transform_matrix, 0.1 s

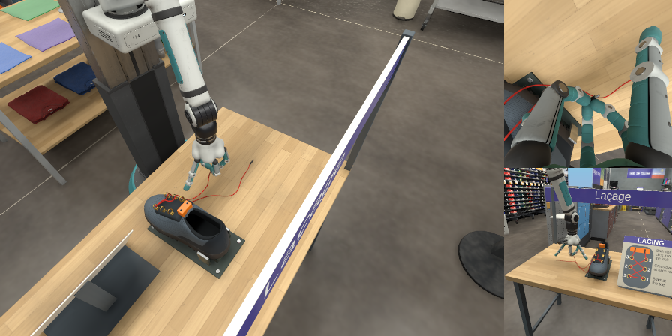R 560 -138 98, 1 0 -100, 97 26 1, 2, tips 0 -8 134, 104 -34 137, 7 8 135, -6 6 134, -102 -33 138. Base. Camera 1028 -482 849, -39 46 -80, 76 65 0
matrix: -0.258 0.966 0.006 0.560 0.966 0.258 0.000 -0.138 -0.002 0.005 -1.000 0.098; gripper: 0.002; thumb: 0.000 -0.008 0.134; index: 0.104 -0.034 0.137; middle: 0.007 0.008 0.135; ring: -0.006 0.006 0.134; little: -0.102 -0.033 0.138
base: 0.000 0.000 0.000

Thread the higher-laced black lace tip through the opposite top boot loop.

matrix: -0.177 0.984 0.001 0.560 0.984 0.177 0.020 -0.151 0.020 0.005 -1.000 0.150; gripper: 0.000; thumb: 0.000 -0.004 0.131; index: 0.105 -0.034 0.135; middle: 0.002 0.003 0.131; ring: -0.002 0.003 0.131; little: -0.105 -0.034 0.136
